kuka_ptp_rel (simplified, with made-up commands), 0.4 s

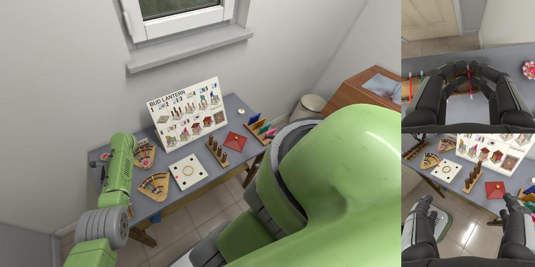R joints 88 -42 92 53 153 164 97, 254 -458 211, 63 35 -70, 48 -88 -1, 126, tips 18 -74 147, 18 74 147, -18 74 147, -18 -74 147. L joints -24 27 24 34 110 113 -24, 592 120 53, 11 55 -83, 98 -21 -1, 6, tips 18 11 147, 18 -11 147, -18 -11 147, -18 11 147. Torso joints 752. Base. Camera 95 -44 811, 50 -34 -79, -56 -83 0

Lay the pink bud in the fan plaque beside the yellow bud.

R: PTP_REL {A1 0.03, A2 -0.02, A3 0.04, A4 -0.04, A5 -0.02, A6 0.02, A7 -0.06}
L: PTP_REL {A1 1.32, A2 7.66, A3 -7.56, A4 -4.49, A5 2.86, A6 -1.82, A7 8.56}
L: GRIP(5.8)
